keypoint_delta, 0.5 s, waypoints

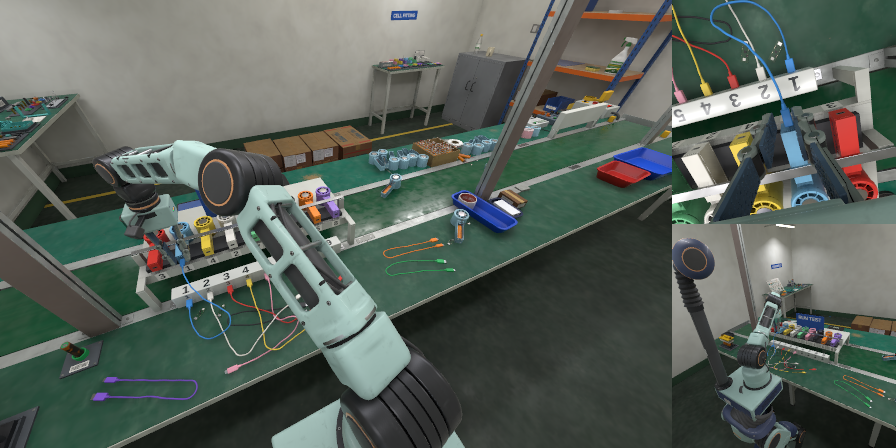R -447 542 465, 1 100 -1, -91 0 -42, 24. Base. Camera 717, 0 67 74, 100 0 0

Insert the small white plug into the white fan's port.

R597495494501500487494500513 B500500500
